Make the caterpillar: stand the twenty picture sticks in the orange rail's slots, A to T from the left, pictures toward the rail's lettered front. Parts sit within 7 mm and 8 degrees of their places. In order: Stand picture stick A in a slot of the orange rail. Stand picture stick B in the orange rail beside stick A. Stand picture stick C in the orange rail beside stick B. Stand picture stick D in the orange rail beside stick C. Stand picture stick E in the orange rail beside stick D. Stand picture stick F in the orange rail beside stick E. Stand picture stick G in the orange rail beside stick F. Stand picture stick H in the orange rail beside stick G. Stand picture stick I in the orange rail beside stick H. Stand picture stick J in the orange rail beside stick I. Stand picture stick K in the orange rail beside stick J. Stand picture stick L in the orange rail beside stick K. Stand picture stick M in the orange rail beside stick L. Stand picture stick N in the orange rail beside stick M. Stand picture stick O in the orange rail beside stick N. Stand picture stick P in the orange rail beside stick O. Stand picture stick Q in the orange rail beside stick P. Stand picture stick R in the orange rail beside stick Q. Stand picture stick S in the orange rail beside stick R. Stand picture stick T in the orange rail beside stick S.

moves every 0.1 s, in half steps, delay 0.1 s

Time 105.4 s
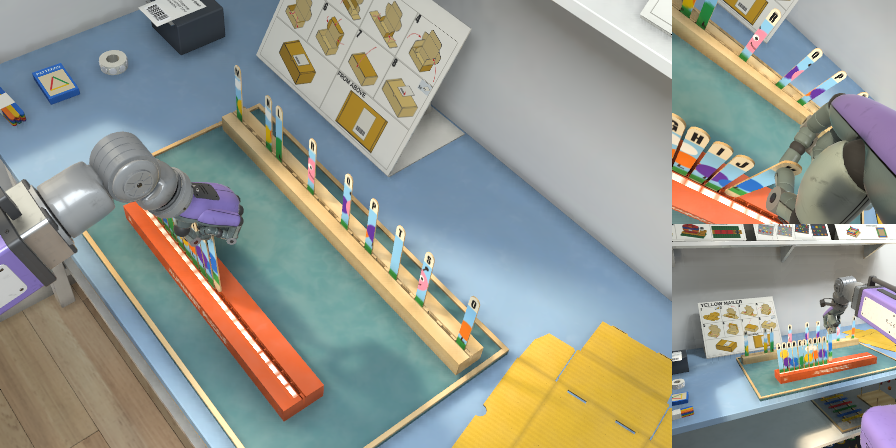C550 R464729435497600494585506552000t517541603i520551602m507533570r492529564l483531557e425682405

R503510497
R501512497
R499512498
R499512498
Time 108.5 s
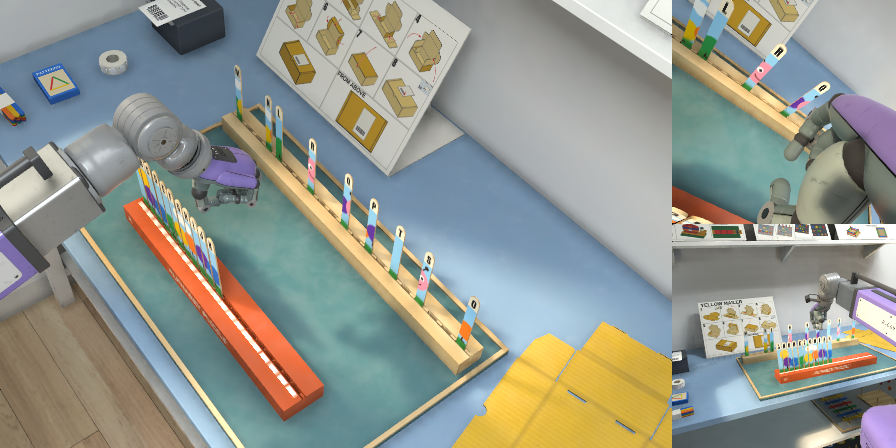C550 R469726452496600495585506552004t517531604i518565605m507535582r492531576l482532569e432679421

R528500610505500502500m500501503
R528502610505500502500m499501503
R530502609505500502500
R529502607
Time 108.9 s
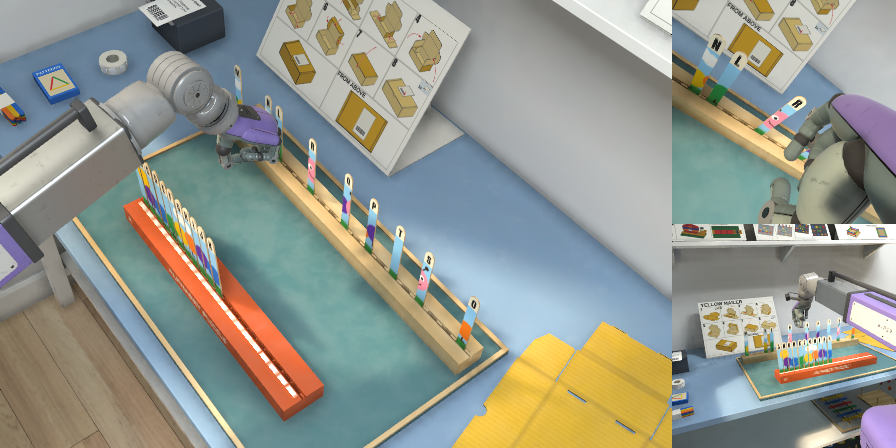C550 R475726474494600496585507553004t517531604i518565605m506536586r492531578l482532570e439679440

R529504601504500500500
R525506594
R520508576
R516508563
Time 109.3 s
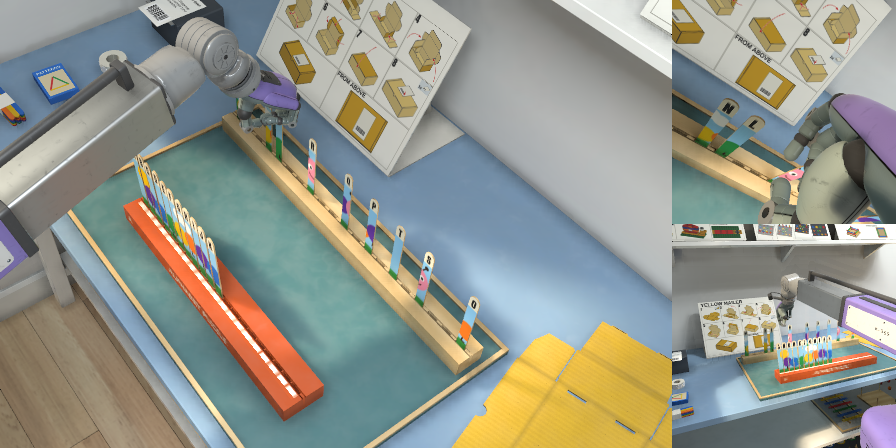C550 R481727495493600498585507553005t517531604i518565605m506536586r492531578l482532570e447679459

R513508545
R508508529
R502504514
hold
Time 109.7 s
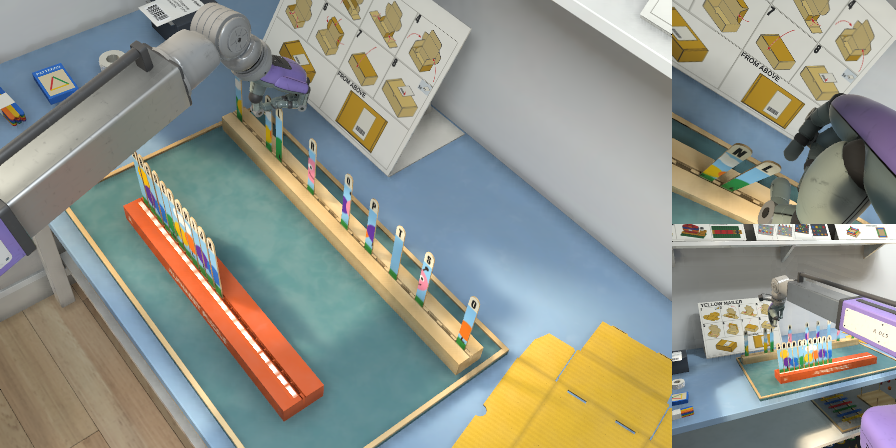C550 R484729505493600498585507553005t517531604i518565605m506536586r492531578l482532570e450681468

hold
hold
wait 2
R500496496
hold
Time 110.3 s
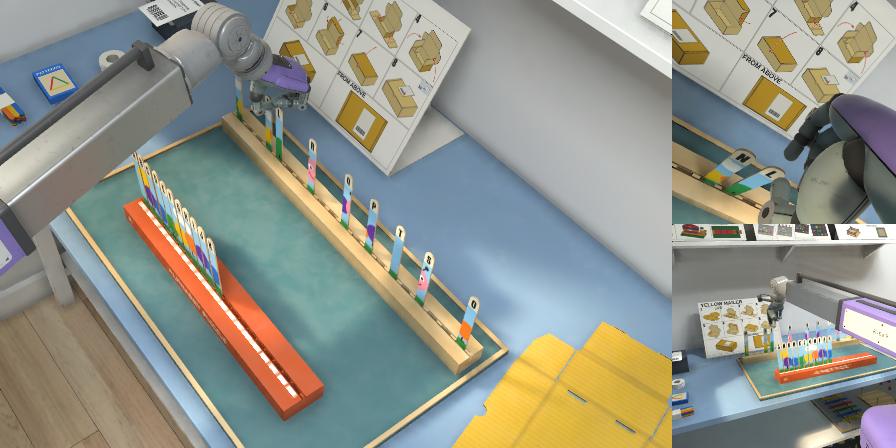C550 R484730506493600499585506553005t517531604i518565605m506536586r492531578l482532570e450681469

hold
hold
R500516500t500502500i500498500
R503534503t500505500i500495499
R503536503
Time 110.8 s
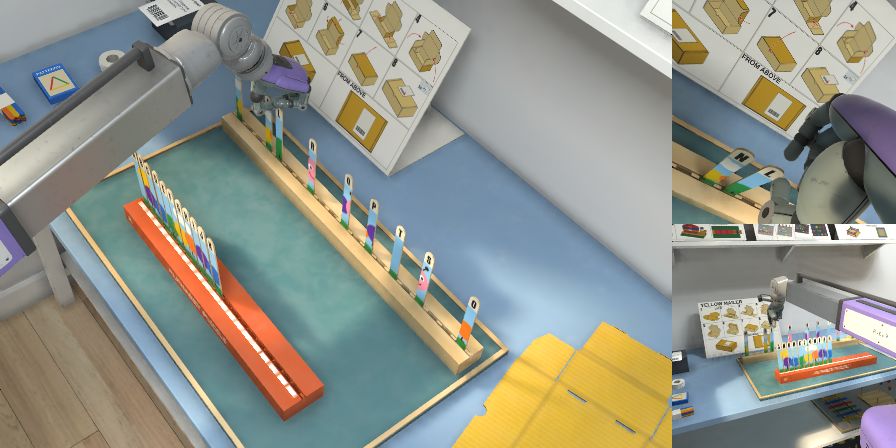C550 R484730506493600499585506553004t517531604i518564605m506536586r492531578l482532570e450682469

R500520500i501495499
R498508496i501495499
R498500496t501501500i501496499
Rt500502500i500496499
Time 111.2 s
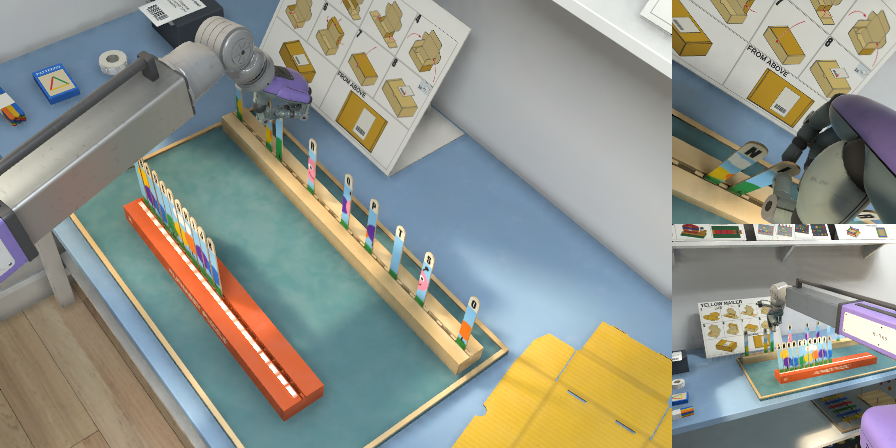C550 R485736506493600499585506553000t517536604i519558604m506536586r492531578l482532570e450687469

R499496498t500503500i500496499
Rt500504500
Rt500504500
Rt500499499
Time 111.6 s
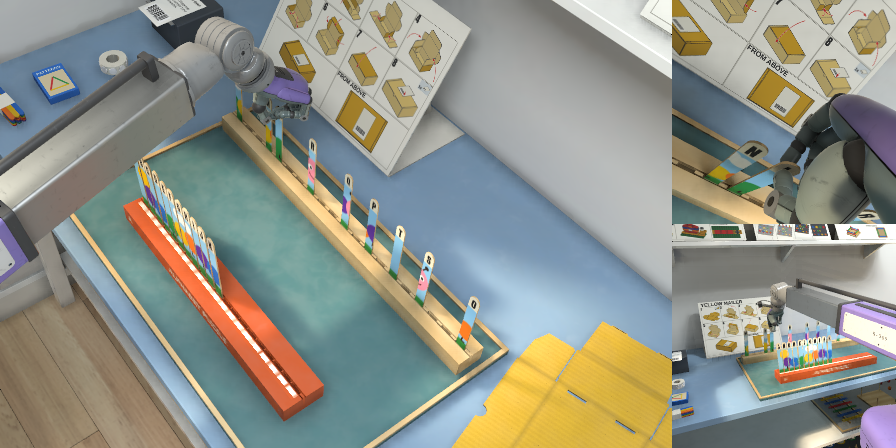C550 R485736506493600499585506553000t517539604i520554603m506536586r492531578l482532570e450687469

Rt501505496i502493496m500500498r500499498l501500499
Rt502511491i503488491m501498496r500499496l502499496
R499490498t502516489i502486489m501498496r500499496
R499476498i501488490m500498496r500499496l502499496
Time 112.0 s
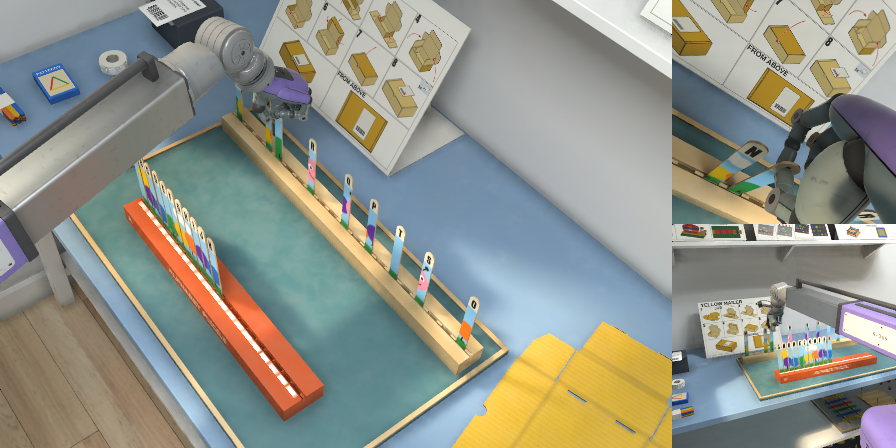C550 R485736506493600499585506553000t518540603i522551602m506535584r492531577l482532569e450687469

R498458496t503516490i503487490m500498496r500499496l502499496
R498446494m500499496r500499496l501499496
R487446486t503516489i503486489m500499496r500499496l501499496
R467454469m500499496r500499496
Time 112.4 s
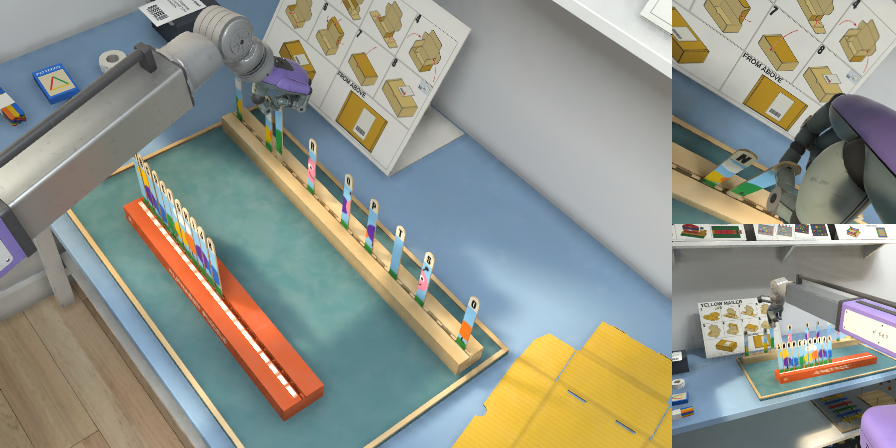C550 R484730506493600499585506553000t517541603i520551602m507533579r492529572l484530563e450681469

R457470440m500499496r500499496l501500498
R462484412498500501500m500499496r500499496
R477496392497500499500
R487498384497500499500m500500497r500500496l500501499
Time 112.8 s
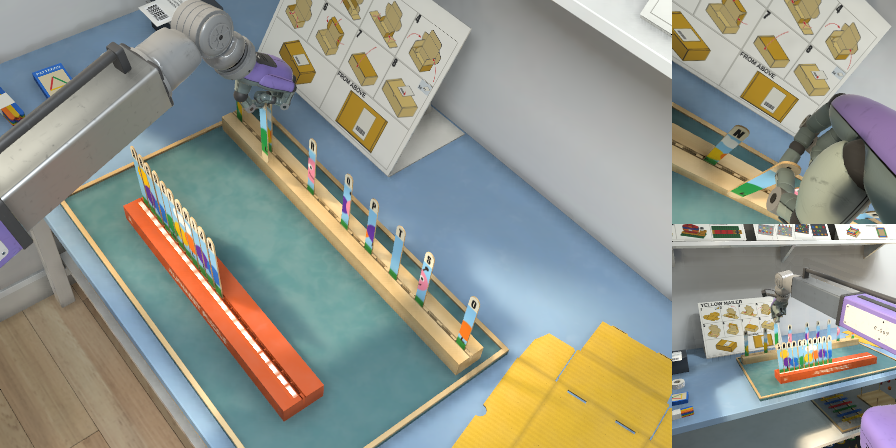C550 R478723496494600499585506553000t517540603i520551602m507532574r492528568l484529560e444676460

R497500382497500497500
R501500382495500498500
R502502384m500501498r500500497l500501499
R501502382495500498500
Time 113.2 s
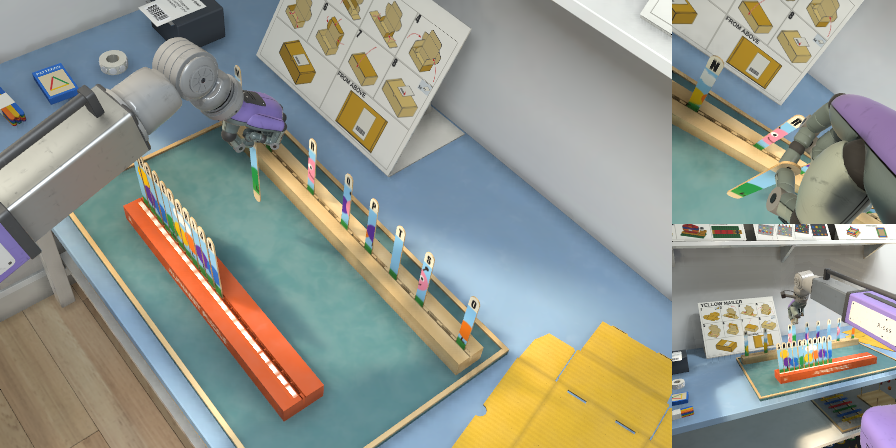C550 R476724474495600497585506553000t517540603i520551602m507532572r492528566l483530558e440677440

R497504383
R494506385
R489506389497500499500
R483508396
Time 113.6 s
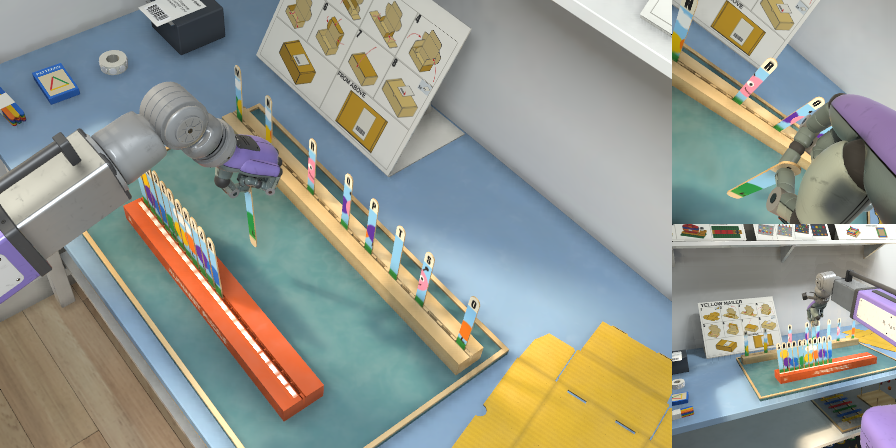C550 R476725452496600495585506553000t517540603i520551602m507533570r492528564l483531556e437678421

R477510412
R471510428
R470508450
R474506465498502501500
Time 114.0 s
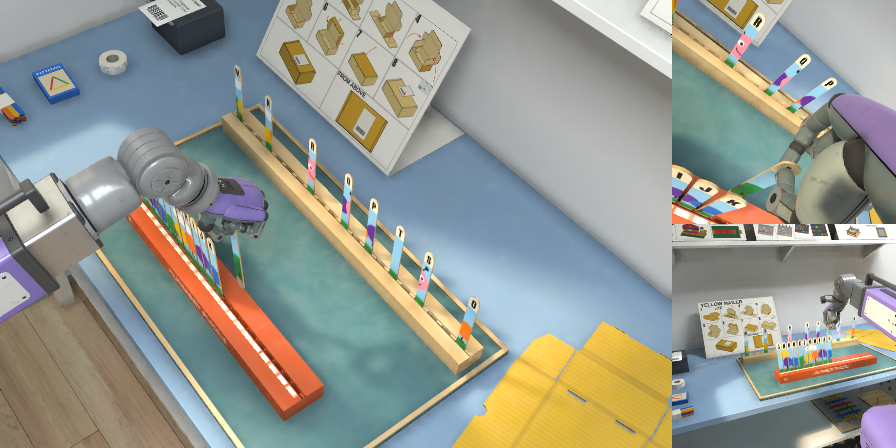C550 R472727434497600495585505553000t517540603i520551602m507533570r492528564l483531556e432681405

R483504481
R492502492498500501500
hold
hold
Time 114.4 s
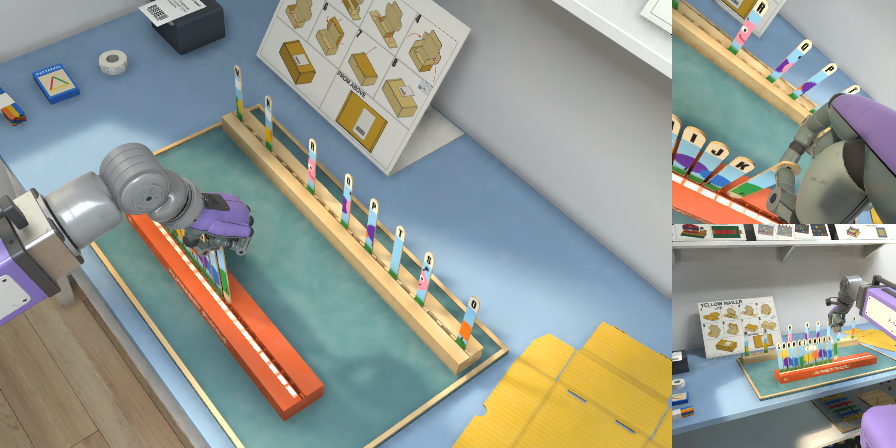C550 R468728430497600494585506552000t517540603i520551602m507533570r492528564l483531556e428682401

R499498498
hold
R499502498503500501500
R501508497505500502500
R501512497505500502500
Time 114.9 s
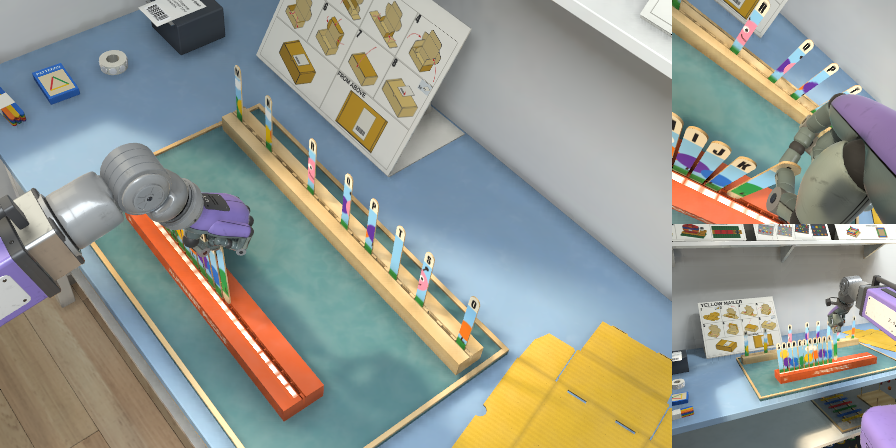C550 R468728430496600495585506552000t517540603i520551602m507533570r492528564l483531556e428682401

R499512498
R499512498
R499512498
R499512498
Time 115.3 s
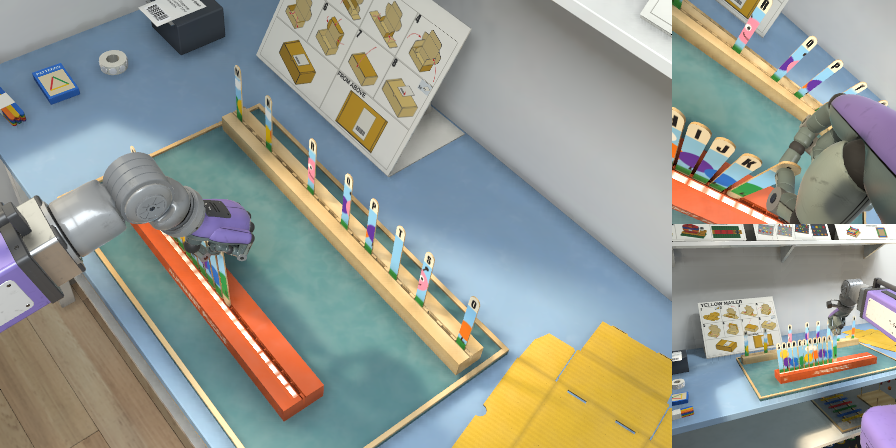C550 R468731430495600496585506553000t517540603i520551602m507533570r492528564l483531556e428684400

R499510498
R499510498
R499510498
R499512498
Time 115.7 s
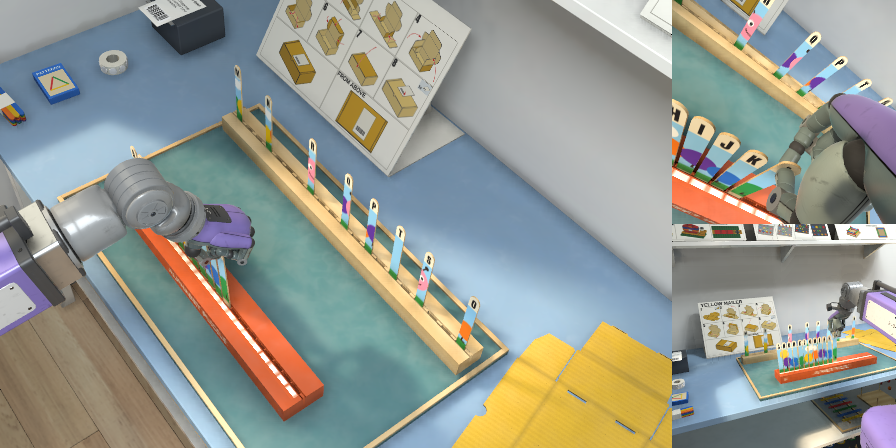C550 R468734430495600496585506553000t517540603i520551602m507533570r492528564l483531556e428686400

R499512498
R501512497
Rt504517489r499501498
R499502498
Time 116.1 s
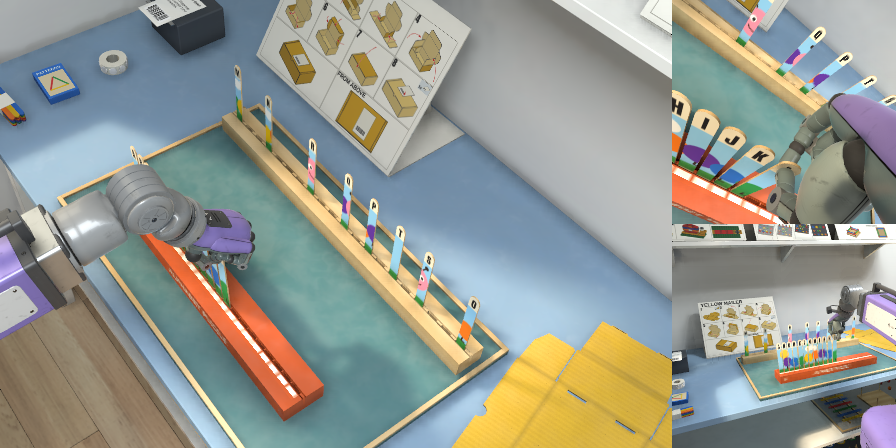C550 R468736430495600496585506553000t517541603i520551602m507533570r492528564l483531556e428688400

R499500498
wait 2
R499500498t503511493i502491493r500500499
R498500501t501503499i501498499r500500499
Rt500499500i500501500r499500500l501500500
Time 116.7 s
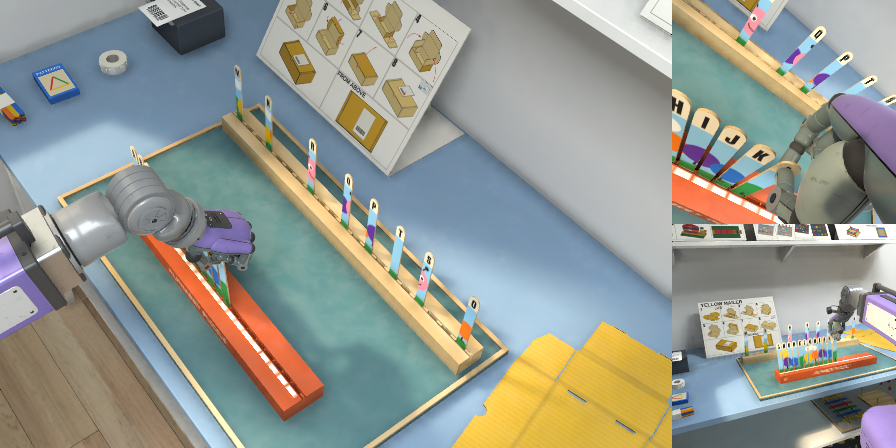C550 R468736430495600496585506553000t518540603i520551602m507533570r492529564l483531556e428689400

Rr499500500l500500499
R499500498t500499500r500500499l499500500
R499498498t500499501i500501500r500500499l500500501
R499484498t500496500i500503501l501500501
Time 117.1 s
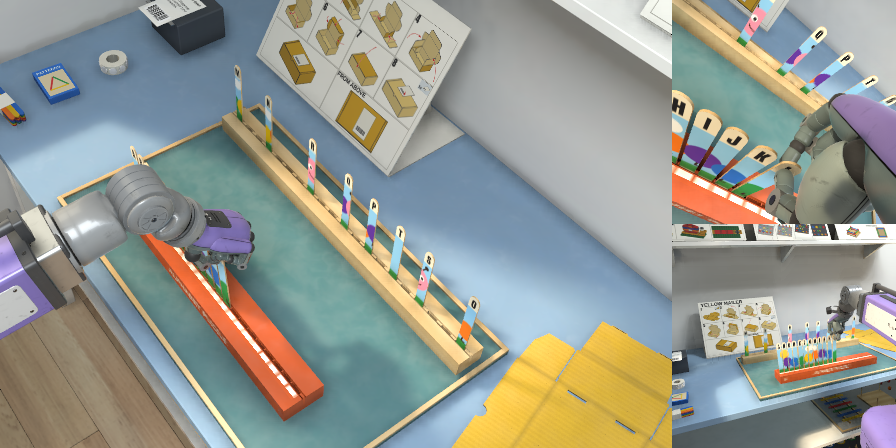C550 R468736430495600496585506553000t517539604i520553602m507533570r492529564l482531556e428689401

R500468500t500493500i498510503m500501507r500501506l501500505
R501452506t500491499i498511503m500501511l500500509
R499446518t500494500i498508501m500502511l500499508
R498456546t500498500i499503500m500501506r500501507l500501506
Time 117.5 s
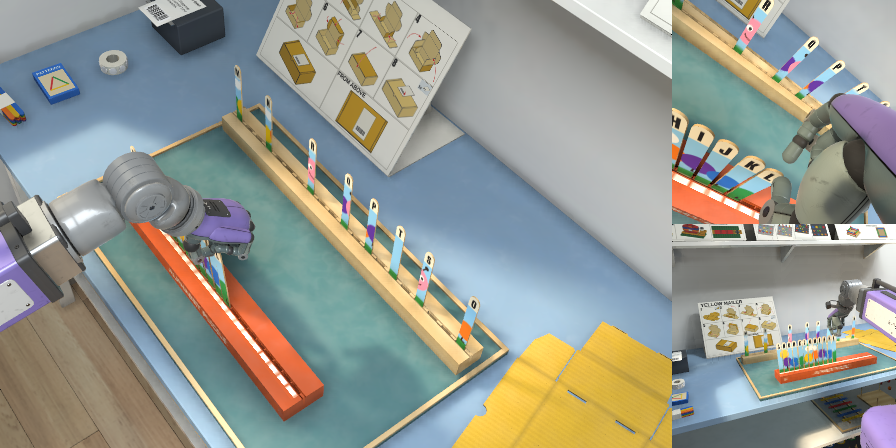C550 R468730431496600496585506553003t517530603i518563605m507533578r492529570l482531562e428685401

R496474576t501501501m500501505r499501507l500502505
R496490600m500501503r499501506l500502504
R495496613503500501500t500501500m500501503
R496498617m499501502r500501501l500500503
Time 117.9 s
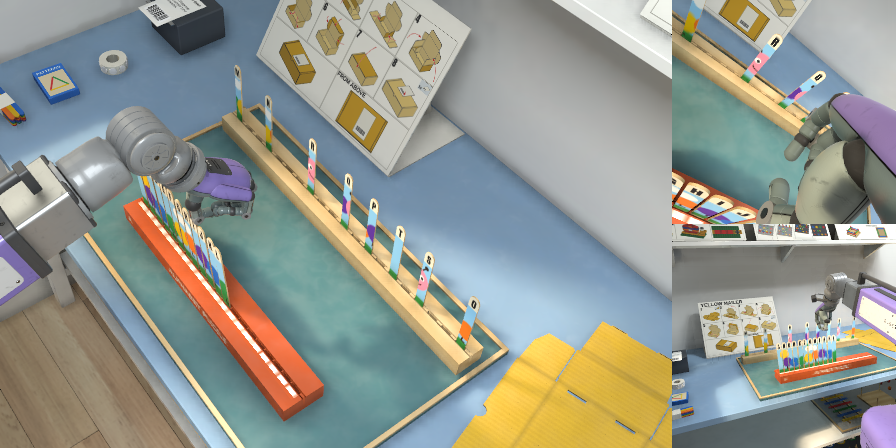C550 R467725447495600496585506552005t518530604i518565605m507535584r491531577l482532568e429679413

R495498618m499501502
R495498618503500501500
R495500618m500501501
R495500618503500501500
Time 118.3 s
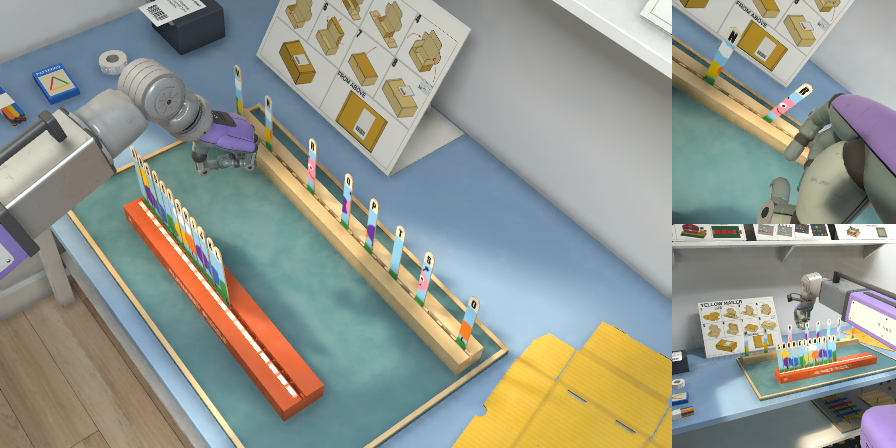C550 R466725470494600497585506552005t518531604i518565605m506536586r491532578l482532570e431679433

R494500616
R495500618504500500500
R495500618
R495502618503500501500
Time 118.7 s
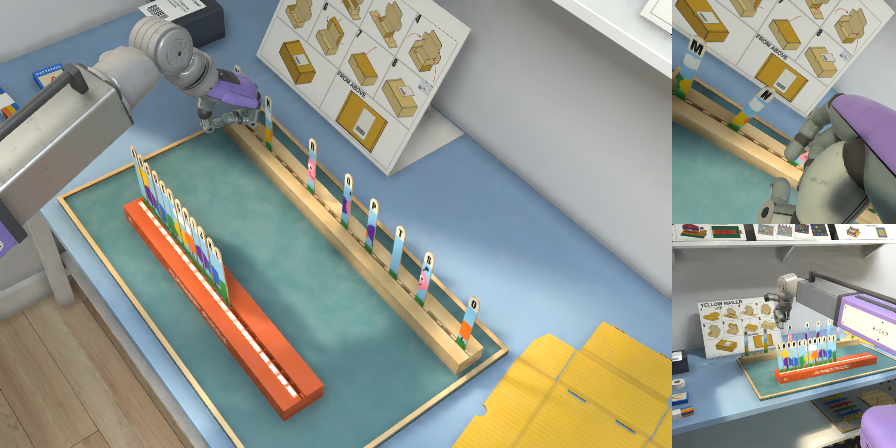C550 R466726494494600498585506552005t518531604i518565605m506536587r491532578l482532570e432679454

R496502615503500501500
R495504609
R496506600
R497506584
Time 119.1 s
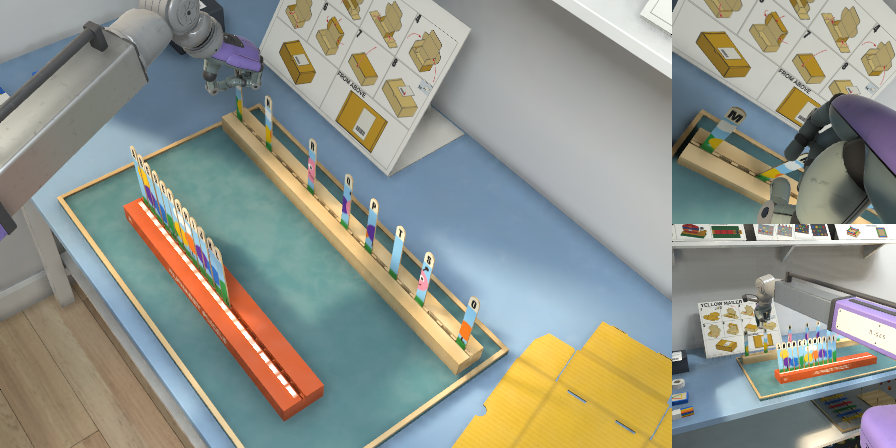C550 R465727516493600498585507552005t518531604i518565605m506536587r491532578l482532570e433679476

R495508570
R497508547
R498506531
R498502516
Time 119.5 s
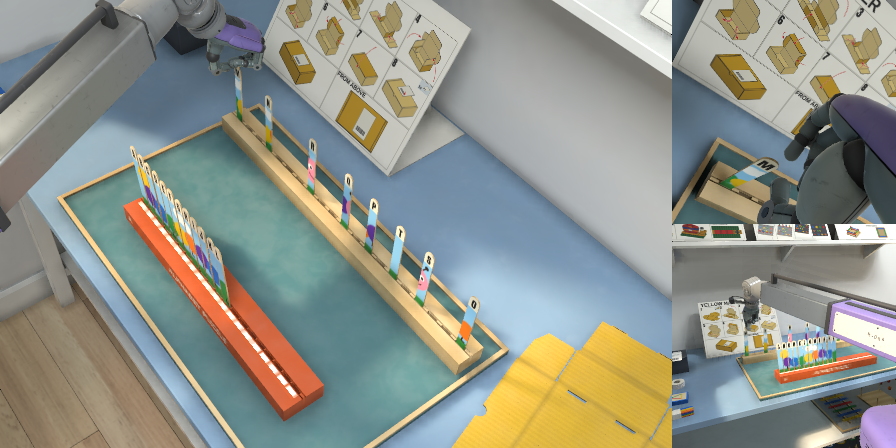C550 R465729529493600498585507552005t518531604i518565605m506536587r491532578l482532570e433680489

hold
hold
hold
R503516497t500503500i501497499
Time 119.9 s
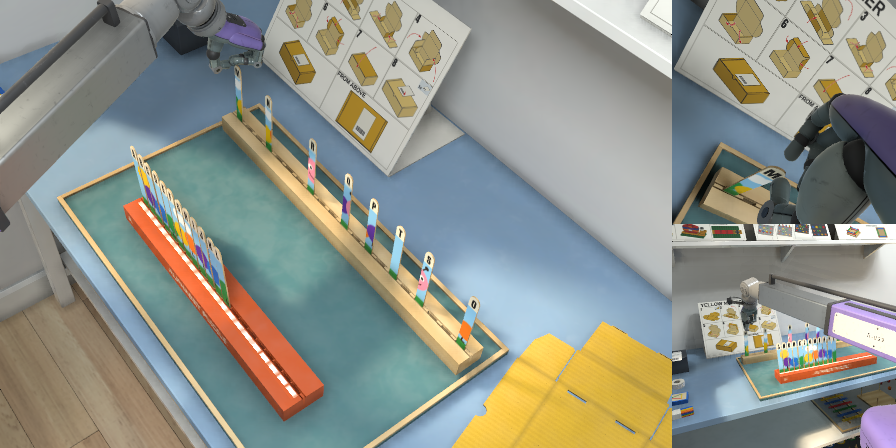C550 R464730531493600499585506553005t518531604i518565605m506536587r491532578l482532570e433681492

R506534499t500505500i501495499
R506534499
R502520499i500496499
R498506496i500496499
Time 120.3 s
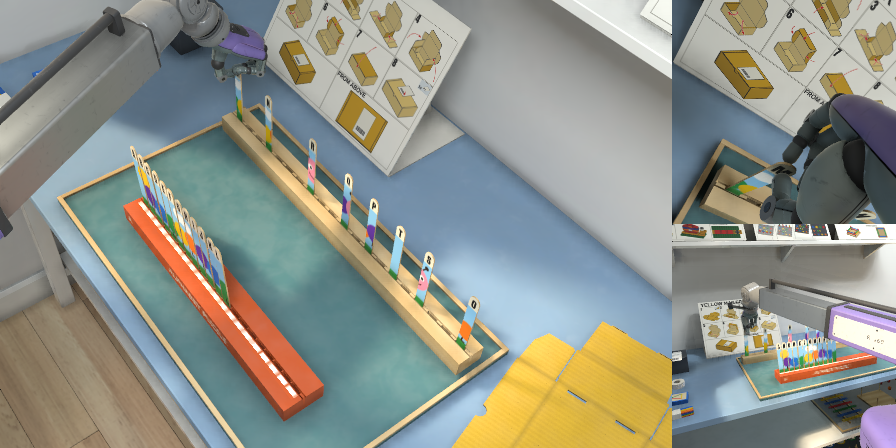C550 R465735531493600499585506553000t518535604i519560604m506536587r491532578l482532570e434685492

Rt500502500i500496499
R499498498t500503500i501496499
Rt500503500i501496499
Rt500503500i500496499
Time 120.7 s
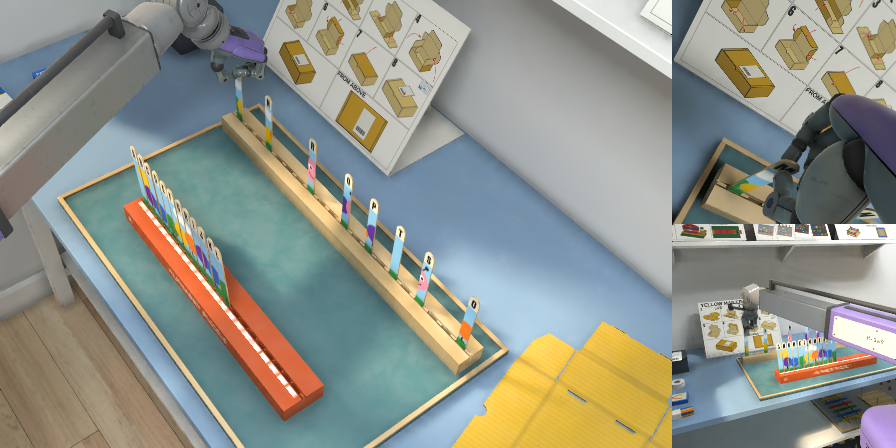C550 R465736531493600499585506553000t517538604i520556603m506536587r491532578l482532570e434687492

Rt500503500i500498500
Rt500501498i500498499
Rt501507494i501492495m500499497r500499496l501500498
Rt502513490i503487490m500498496l502499496
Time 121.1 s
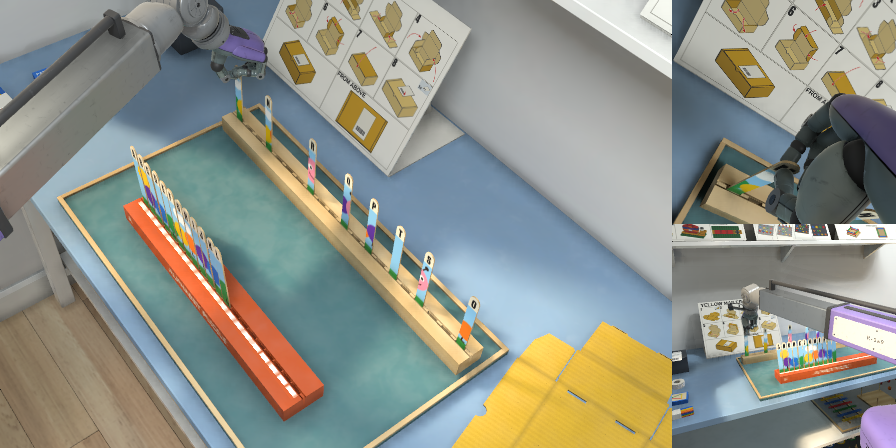C550 R465736531493600499585506553000t517540604i520553602m506536587r491532578l482532570e434687492

R498488496t502515490i502487490m500498496r500499496
R498474496t502516490i501487490m500498496r500499496l502500496
R498456496t503516490m501498496r500499496l502500496
R498444496i503487489m501499496r500499496l501499496
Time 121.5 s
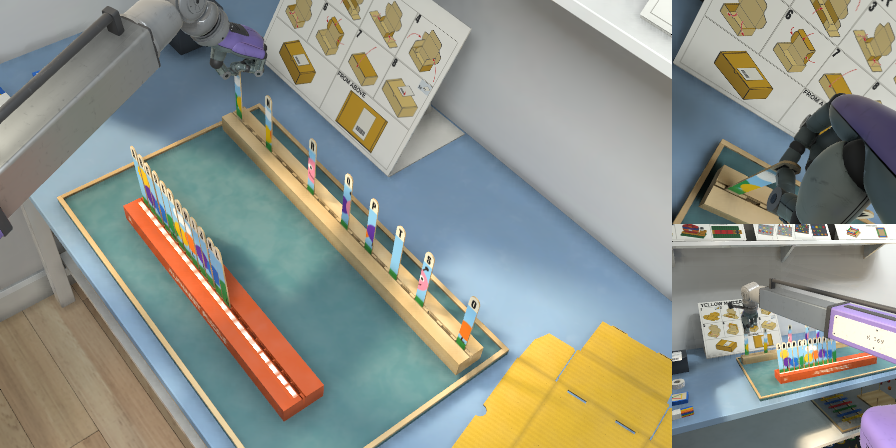C550 R465733531493600499585506553000t517541603i520551602m506534581r491530574l483531565e434685492

R488444483m500499496r500499496l501499496
R467456460m500499496r500499496l500500497
R463474431m500499496r500499496l500500498
R477486403m500499496r500499496l500500498
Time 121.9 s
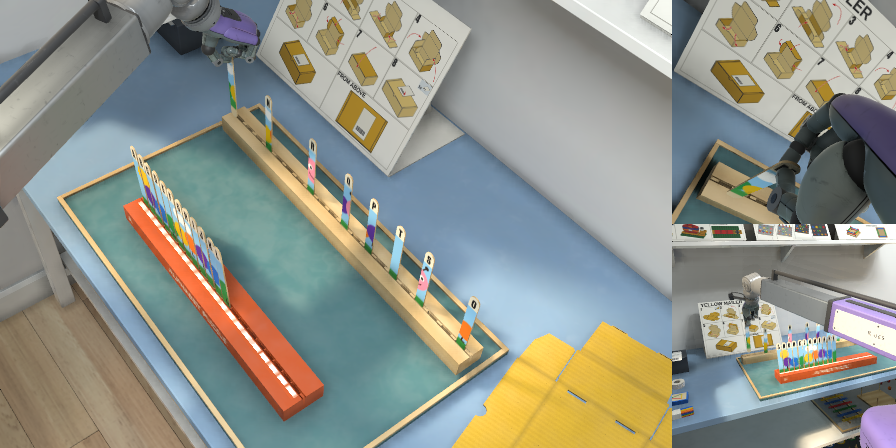C550 R462724526493600499585506553000t517541603i520552602m507532576r492529569l483530560e432677489

R502494384498500501500m500500496r500500496l500501498
R516498377497500499500
R525500378
R529500381497500499500m500500498r500500497
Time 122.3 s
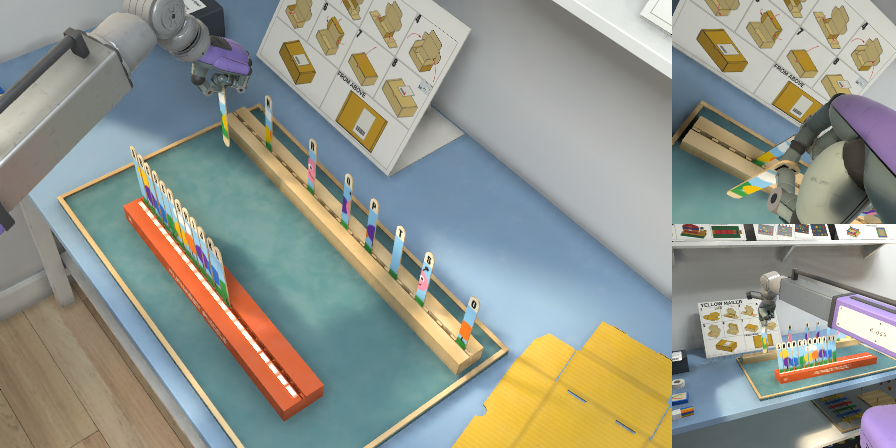C550 R462723505494600499585506553000t517541603i520552602m507532572r492529566l483531557e429676469

R529500381495500498500
R531500380
R529500381495500498500
R531500382
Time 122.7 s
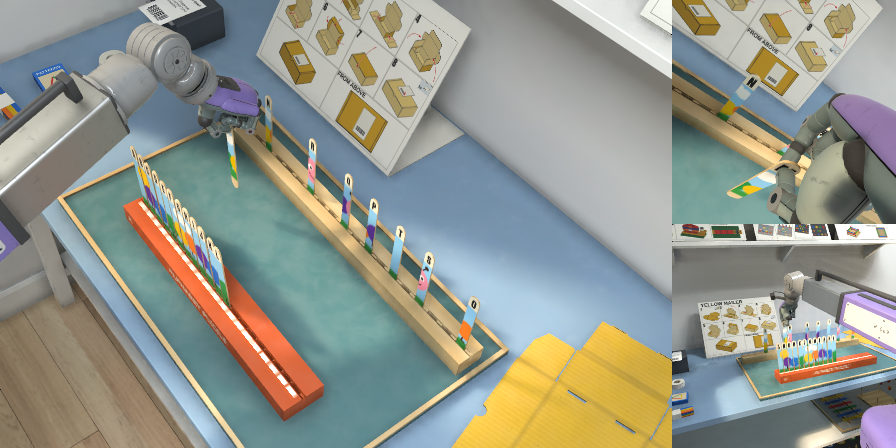C550 R468724481495600497585506552000t517541603i520552602m507532570r492529564l483531557e432677449

R529502381497500497500
R528502379497500497500
R524504379
R522504379
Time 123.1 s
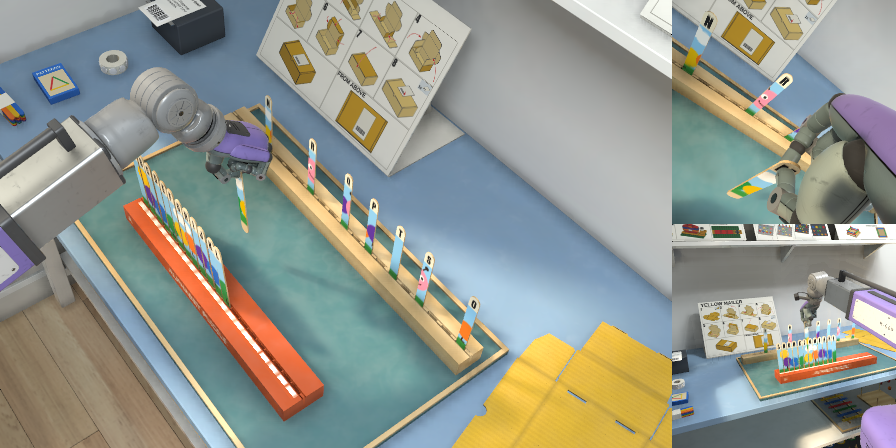C550 R473724458497600495585505553000t517541603i520552602m507532570r492529564l483531557e435678429

R514506383497500499500
R508506392
R498508405
R489508420
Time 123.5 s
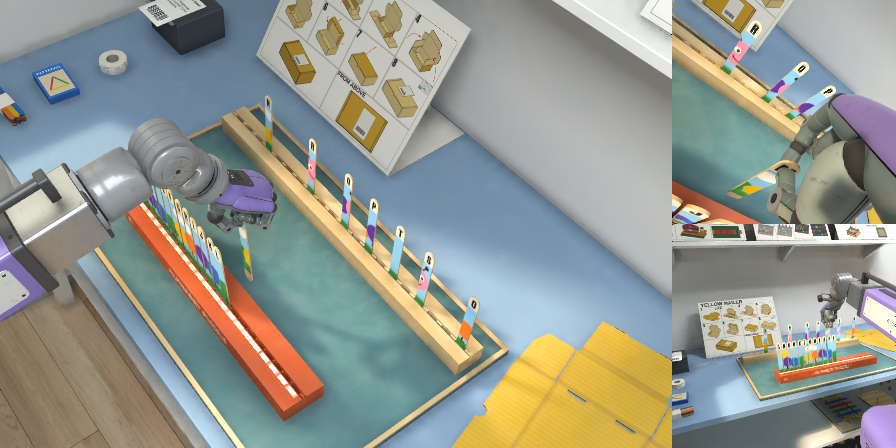C550 R475726437497600494585505553000t517541603i520552602m507532570r492529564l483531557e435680410

R482508438
R479506461
R484504479
R492502491
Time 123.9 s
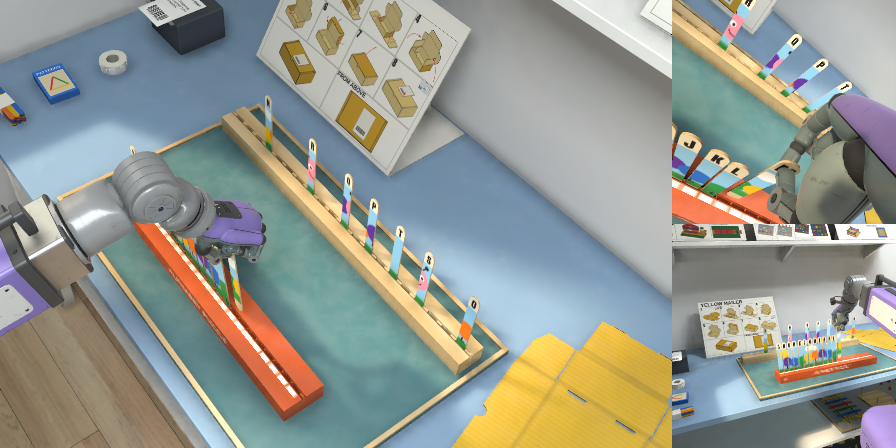C550 R472728426497600494585505553000t517541603i520552602m507532570r492529564l483531557e431682399

hold
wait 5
R500500500
hold
hold
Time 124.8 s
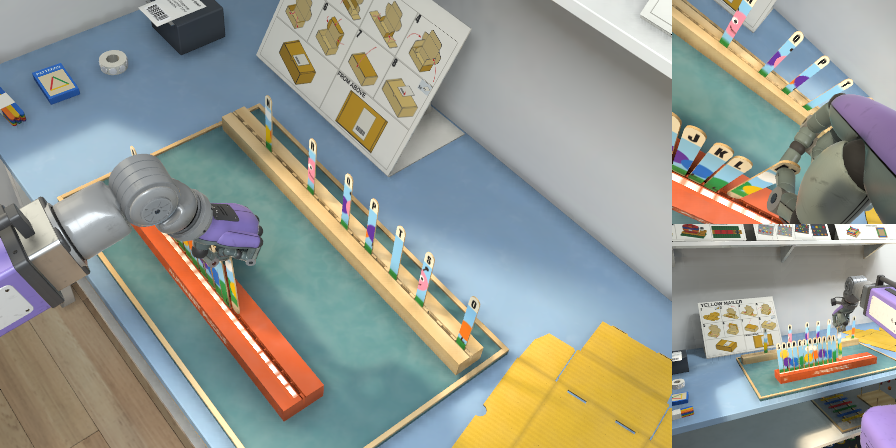C550 R472728426497600494585506553000t517541603i520552602m507532570r492529564l483531557e430682398

R499498498
hold
R498500496503500501500
R500506496506500504500
R500510496507502506500
R500510496
R501510497
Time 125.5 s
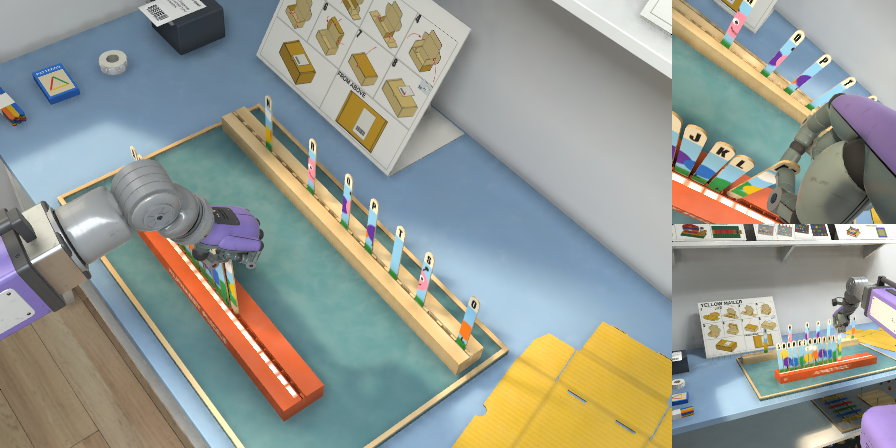C550 R471729426495600497585506552000t517541603i520552602m507532570r492529564l483531557e431683397

R501512497
R499512498
R499512498
R499510498
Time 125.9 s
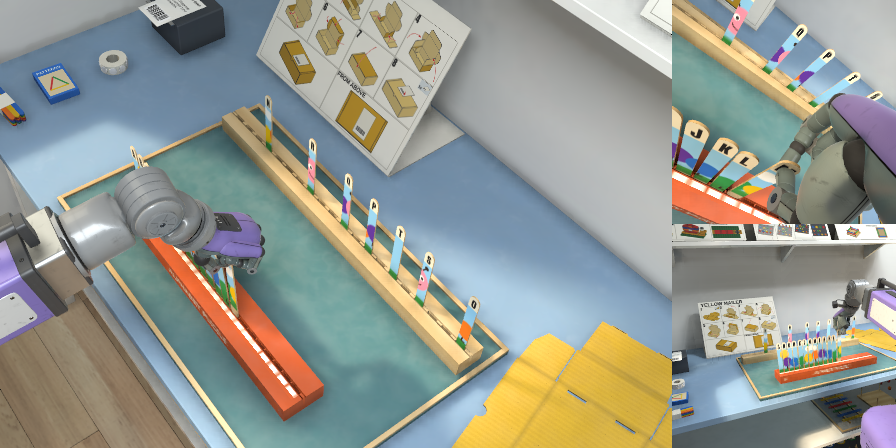C550 R472732426494600497585506552000t517541603i520552602m507532570r492529564l483531557e431685397

R499512498
R499512498
R499512498
R499510498
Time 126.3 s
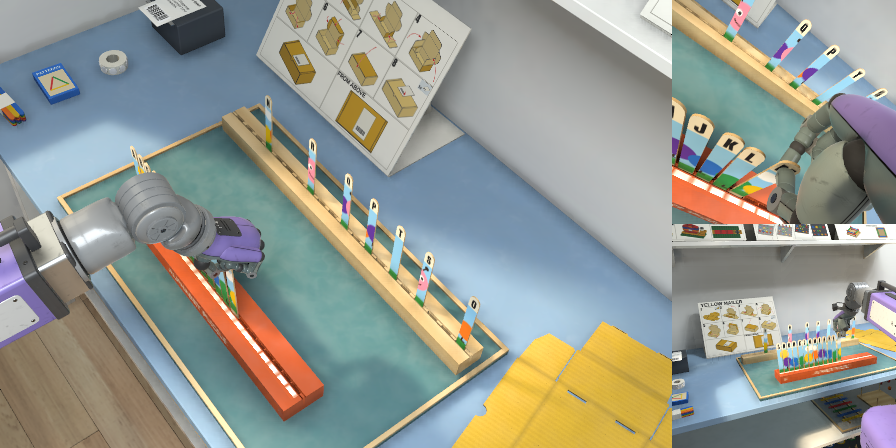C550 R471734426494600497585506552000t517541603i520552602m507532570r492529564l483531557e431687397

R499508498t504516490
hold
hold
R499500498t504514491i503488490
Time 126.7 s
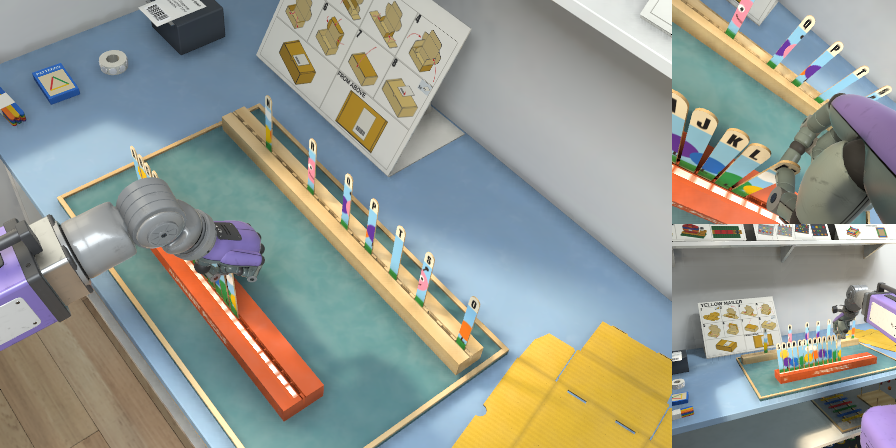C550 R471736426495600497585506552000t517541603i520552602m507532570r492529564l483531557e431689396

R498500501t502506497i501495497r500500499
Rt500499500i500501500r500500501
Rr499500500
Rt500499500r500500499
R501498497t500499500i500501500r500500499
R499484498t500497501i500502501
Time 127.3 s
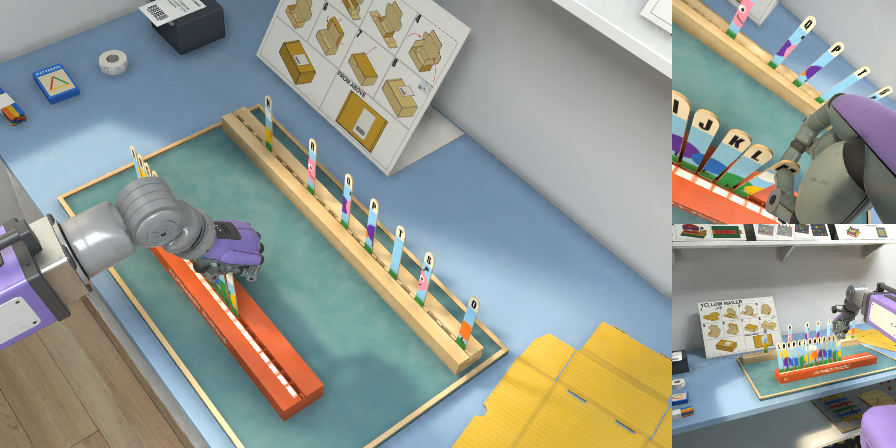C550 R471736426494600497585506552000t517539603i520553602m507532570r492528565l483531557e431689397

R499468498t500494500i499507502m500500503r500500502l500500502
R500452504t500492499i498511503m500502509r500501505l500500504
R503446516t500493500m500502511r500501505l500500509
R505456546t500497501i499504501m499503510l500500505
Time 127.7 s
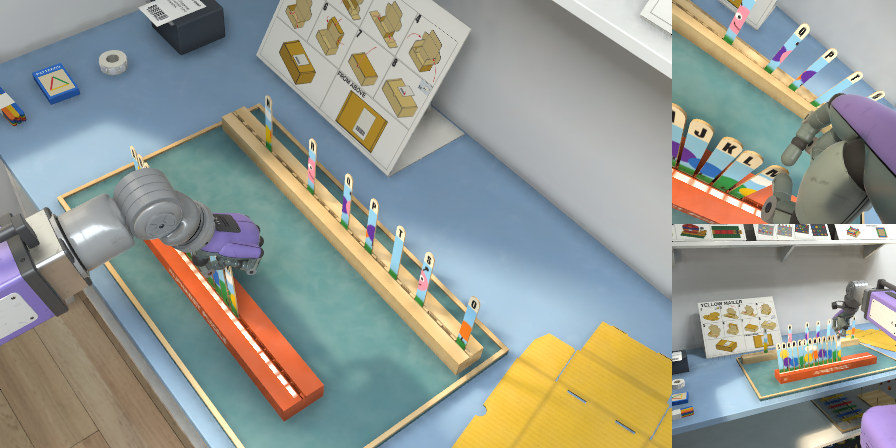C550 R471731426495600497585506552000t517533603i519560604m507532574r492529567l483531559e431685397

R506474574t501500501m499501503r500501503l500501507
R506490600m500501503r499501503l500501506
R508496610t500501500m500501503r499501503l500501506
R508498614503498501500r499501503
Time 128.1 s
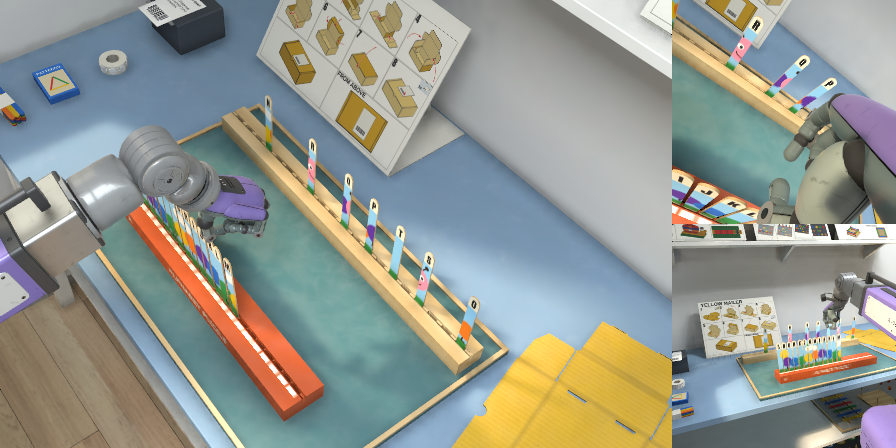C550 R472725439494600497585507552004t518530604i518564605m506535583r492530574l482531567e434679409

R509498616m500501503r500501503
R509500616
R510500613
R510500613
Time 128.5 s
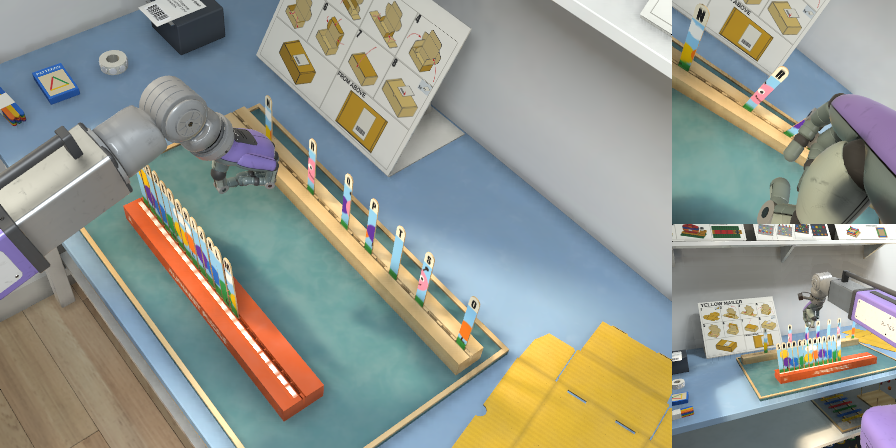C550 R474725462494600497585507553004t517531604i518564605m507536586r491532578l482532570e438679429

R508500614504500500500
R508502614
R510504613
R509506607
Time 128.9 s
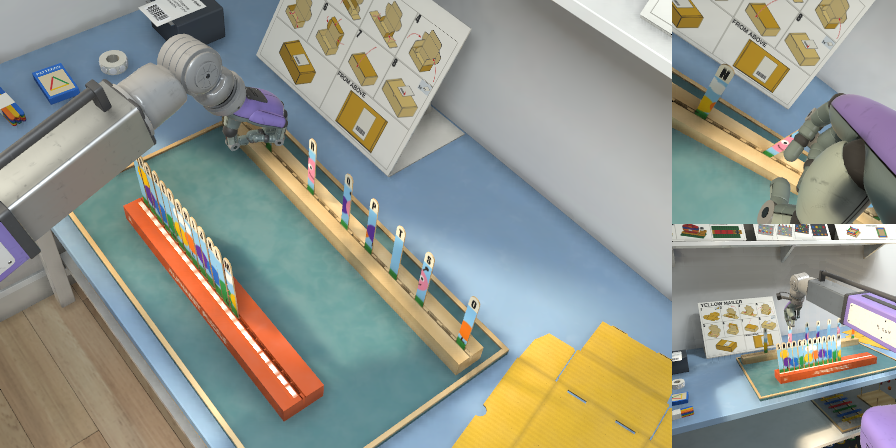C550 R476726484493600498585507553004t517531604i518564605m507536587r491532578l482532570e441679449

R507506597
R505506583
R505508566
R503508547
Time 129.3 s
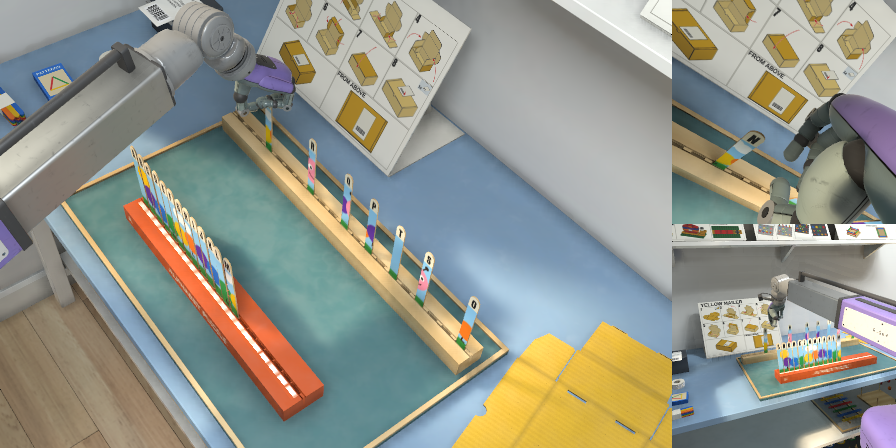C550 R478728504493600498585507553004t517531604i518564605m507536587r491532578l482532570e445680468

R502508530
R499502513
hold
R499496498
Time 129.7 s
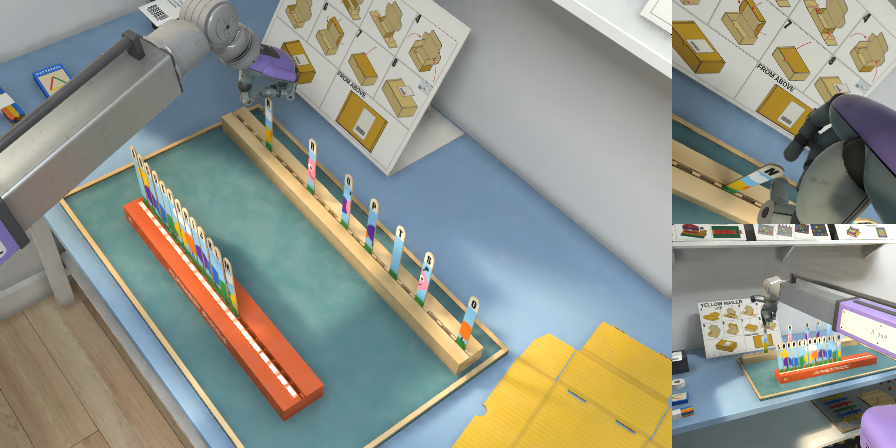C550 R479730512493600498585506553004t517531604i518564605m507536587r491532578l482532570e445681474

hold
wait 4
R500496496
hold
hold
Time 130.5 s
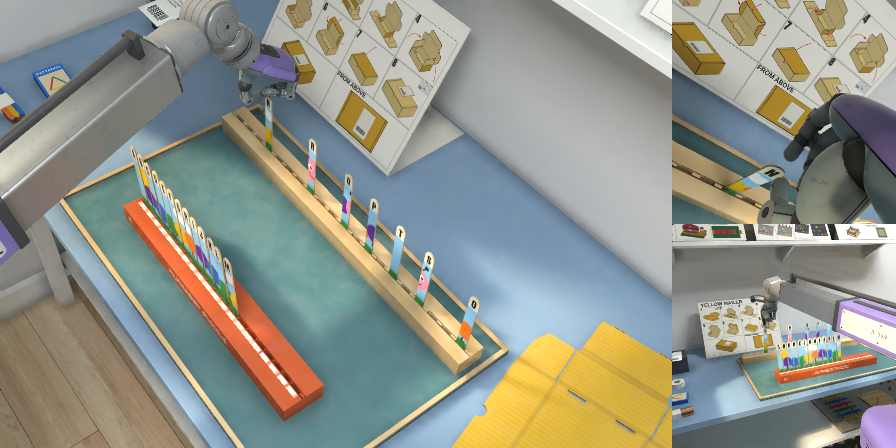C550 R479729512494600499585506553004t517531604i518564605m507536587r491532578l482532570e445681474

hold
R503518501t500502500i500498499
R504536505t500505500i501495499
R504536505
R500520500i501495499
